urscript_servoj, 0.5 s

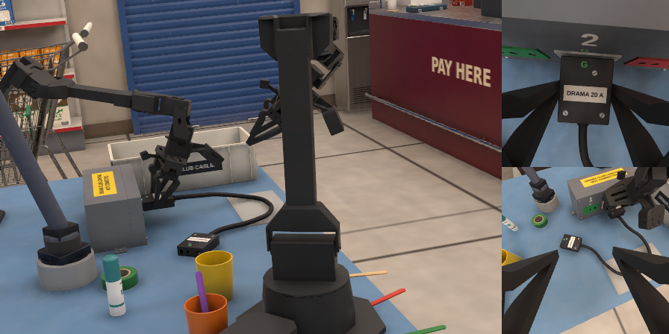R joints 24 3 102 45 84 74, 319 -198 202, -37 60 -71, 85 52 0, 66. L joints 57 44 59 8 98 18, 295 60 48, -30 22 -93, 62 79 -1, 54. Camera -711 -997 522, 75 60 -28, 60 -80 -8
servoj([0.4201, 0.0561, 1.7769, 0.7827, 1.4748, 1.2966]) # right
rq_move(0) # right
servoj([0.9947, 0.7657, 1.0261, 0.1340, 1.7112, 0.3183]) # left
rq_move(45) # left

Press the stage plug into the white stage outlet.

servoj([0.9954, 0.7678, 1.0171, 0.1339, 1.7212, 0.3223]) # left
rq_move(0) # left
